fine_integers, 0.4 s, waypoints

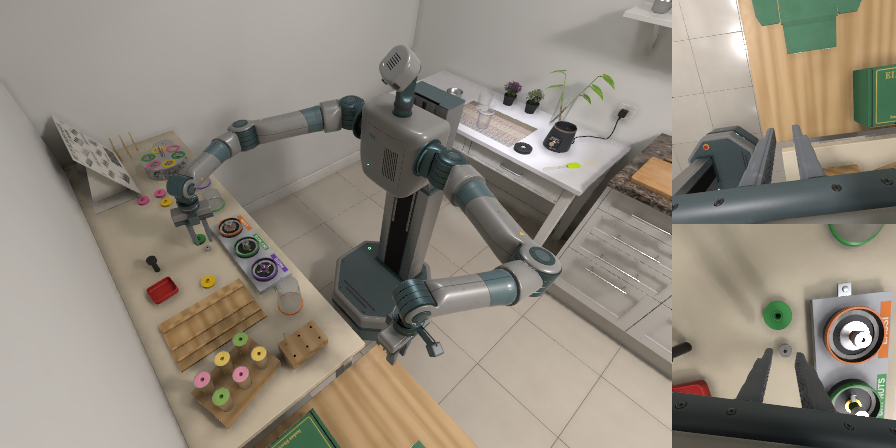R 772 -265 58, 0 0 -100, -97 26 0, 36. L 581 523 176, 0 -1 -100, 100 0 0, 27. Base. Camera 938 711 1048, -44 -53 -72, -77 64 0
77186,-26461,5799,19129,-24908,6,3574,58119,52294,17617,22177,22179,-33,2662,0,0,0

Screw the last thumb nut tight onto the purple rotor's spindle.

76966,-26327,1450,19109,-24916,7,3574,58144,52293,17602,22185,22183,-18,2662,-2,-3,3
